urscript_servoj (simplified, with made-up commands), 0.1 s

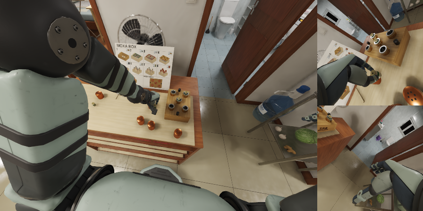R joints 157 1 -82 118 -66 -21 -30, 345 -462 287, 1 0 -100, 100 -4 1, 81, tips 13 -10 103, 18 89 104, 3 90 105, -11 90 102. L joints 155 -11 5 130 -14 13 -10, 453 96 144, 1 1 -100, -92 39 -1, 5, tips 13 -27 104, 13 -54 106, 5 -37 59, -8 -35 53. Torso joints 711. Base. Head 11 54. Camera 125 11 614, 57 11 -81, 19 -98 0
right: servoj([2.7340, 0.0168, -1.4253, 2.0638, -1.1585, -0.3586, -0.5249])
right: rq_move(0)
right: set_thumb([0.013, -0.010, 0.103])
right: set_index([0.018, 0.089, 0.104])
right: set_middle([0.003, 0.090, 0.105])
right: set_ring([-0.011, 0.090, 0.102])
left: servoj([2.7087, -0.1886, 0.0935, 2.2632, -0.2464, 0.2244, -0.1739])
left: rq_move(238)
left: set_thumb([0.013, -0.027, 0.104])
left: set_index([0.013, -0.054, 0.106])
left: set_middle([0.005, -0.037, 0.059])
left: set_ring([-0.008, -0.035, 0.053])
set_torso([0.711])
set_base([0.000, 0.000, 0.0000])
set_head([0.1873, 0.9484])

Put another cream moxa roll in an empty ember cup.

right: servoj([2.7341, 0.0171, -1.4246, 2.0622, -1.1587, -0.3594, -0.5233])
left: servoj([2.6846, -0.1867, 0.3128, 2.1468, -0.0395, 0.1512, -0.0309])
left: rq_move(250)
left: set_thumb([0.013, -0.030, 0.104])
left: set_index([0.013, -0.051, 0.105])
left: set_middle([0.005, -0.036, 0.059])
left: set_ring([-0.008, -0.034, 0.053])
set_base([0.000, 0.000, 0.0002])
